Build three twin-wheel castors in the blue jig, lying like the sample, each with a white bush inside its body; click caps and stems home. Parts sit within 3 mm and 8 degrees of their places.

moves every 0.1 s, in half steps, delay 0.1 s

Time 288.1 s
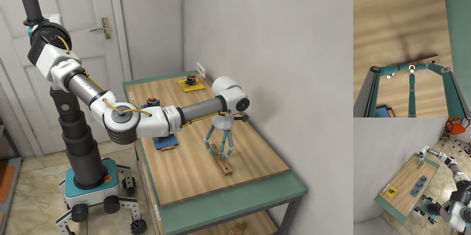C536 R535679438500600500454500411023t500482699i516509699m484509699e455607398

hold
hold
Rt500504500i497499500m504498500
hold
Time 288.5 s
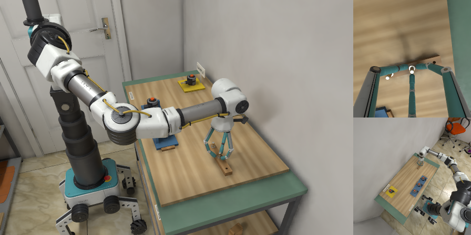C536 R535681438500600500454500411023t500482699i516509699m485509699e455607397

Rt500504500i497498500m504498500
Rt500504500i497498500m504498500
Rt500504500i497498500m504498500
Rt500504500i497498500m504498500
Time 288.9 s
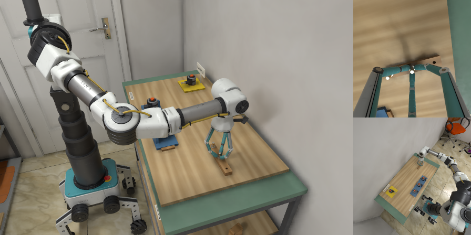C536 R535681438500600500454500411012t500488699i511506699m490506699e455607397

Rt500505500i497498500m504498500
Rt500501500i499500500m501499500
Rt500505498i493496498m507496497
Rt500510495i487492494m513492493
Rt500514494i483490492m517490492
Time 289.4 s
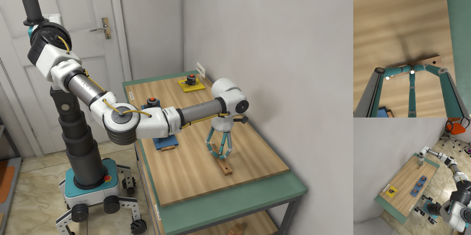C536 R535681438500600500454500411007t500490699i510505699m493505699e455607397

Rt500513495m516490493
Rm515491493
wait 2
R498480502
R498460502
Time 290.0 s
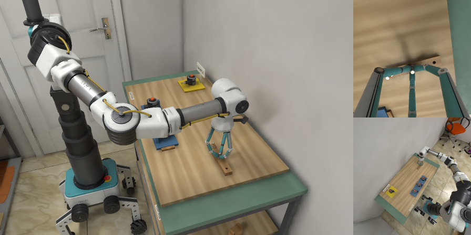C536 R535681438500600500454500411006t500491699i509505699m493504699e455607397

R498436502
R496426501
R498428500
R496440501
